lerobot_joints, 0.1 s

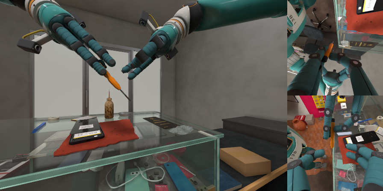R joints 117 81 -92 113 147 -52 44, 400 -88 169, 1 72 -69, 100 -5 -3, 50, tips 0 -33 133, 12 34 137, -12 34 137. L joints 99 50 -62 89 -46 73 55, 416 -32 174, -26 -67 -70, 97 -19 -18, 6, tips 0 -7 135, 12 -27 157, -12 -33 158. Torso joints 484. Base. Head -22 0. Camera 192 -34 113, 92 -38 0, -38 -92 0
{"right_j1.pos": 116.7, "right_j2.pos": 81.4, "right_j3.pos": -92.4, "right_j4.pos": 112.9, "right_j5.pos": 146.9, "right_j6.pos": -51.8, "right_j7.pos": 43.8, "right_grip.pos": 40, "right_thumb_x.pos": 0.0, "right_thumb_y.pos": -32.9, "right_thumb_z.pos": 132.7, "right_index_x.pos": 11.5, "right_index_y.pos": 34.3, "right_index_z.pos": 136.9, "right_middle_x.pos": -11.5, "right_middle_y.pos": 34.3, "right_middle_z.pos": 136.9, "left_j1.pos": 99.1, "left_j2.pos": 50.2, "left_j3.pos": -62.3, "left_j4.pos": 89.3, "left_j5.pos": -45.6, "left_j6.pos": 73.1, "left_j7.pos": 54.5, "left_grip.pos": 4, "left_thumb_x.pos": 0.0, "left_thumb_y.pos": -7.0, "left_thumb_z.pos": 134.5, "left_index_x.pos": 11.5, "left_index_y.pos": -26.9, "left_index_z.pos": 157.4, "left_middle_x.pos": -11.5, "left_middle_y.pos": -32.7, "left_middle_z.pos": 157.9, "t1.pos": 484.0, "forward.pos": 0.0, "left.pos": 0.0, "turn_left.pos": 0.0, "pan.pos": -22.4, "tilt.pos": 0.0}

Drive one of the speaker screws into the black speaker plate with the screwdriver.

{"right_j1.pos": 117.4, "right_j2.pos": 79.8, "right_j3.pos": -92.5, "right_j4.pos": 113.1, "right_j5.pos": 142.5, "right_j6.pos": -53.2, "right_j7.pos": 35.2, "right_grip.pos": 63, "right_thumb_x.pos": 0.0, "right_thumb_y.pos": -49.9, "right_thumb_z.pos": 145.7, "right_index_x.pos": 11.5, "right_index_y.pos": 47.5, "right_index_z.pos": 145.3, "right_middle_x.pos": -11.5, "right_middle_y.pos": 46.7, "right_middle_z.pos": 145.4, "left_j1.pos": 103.4, "left_j2.pos": 46.4, "left_j3.pos": -64.2, "left_j4.pos": 82.8, "left_j5.pos": -48.9, "left_j6.pos": 82.7, "left_j7.pos": 46.6, "left_grip.pos": 0, "left_thumb_x.pos": 0.0, "left_thumb_y.pos": -13.5, "left_thumb_z.pos": 129.5, "left_index_x.pos": 11.5, "left_index_y.pos": -15.8, "left_index_z.pos": 156.2, "left_middle_x.pos": -11.5, "left_middle_y.pos": -32.4, "left_middle_z.pos": 157.9, "t1.pos": 484.2, "forward.pos": 0.0, "left.pos": 0.0, "turn_left.pos": 0.0, "pan.pos": -22.4, "tilt.pos": 0.0}
